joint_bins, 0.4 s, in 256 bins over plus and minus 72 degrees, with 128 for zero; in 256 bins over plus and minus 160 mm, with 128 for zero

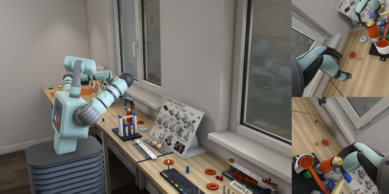R joints 135 19 -103 91 101 -67 111, 490 148 174, 0 0 -100, 97 26 0, 27, tips 14 18 105, 18 58 105, 4 58 105. L joints 58 103 -35 111 124 -65 17, 501 351 218, 0 0 -100, -87 49 0, 57, tips 12 -5 105, 18 -74 105, 3 -74 105. Torso joints 169. Base. Camera -274 -1656 816, 43 86 -27, 89 -46 -3

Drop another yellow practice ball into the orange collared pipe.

128 128 128 128 128 128 128 91 127 118 130 128 135 130 128 131 129 128 128 128 128 128 128 128 179 128 128 128 128 128 128 128 128 128 128 128 128 128
